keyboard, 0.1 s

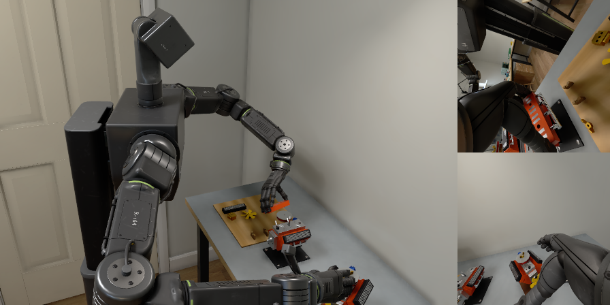R 217 665 717, -2 58 81, 100 -1 2, 81, tips 12 -21 97, 17 101 98, 3 101 98, -11 101 96, -23 96 79. L 176 807 1194, 28 86 -42, 80 4 60, 81, tips 13 13 102, 18 -93 103, 3 -92 104, -10 -86 102, -24 -85 88. Base. Camera 940, 1 45 89, 100 -2 0

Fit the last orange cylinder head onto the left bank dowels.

L> d1 f1 s6 k2 e3 l2 x3
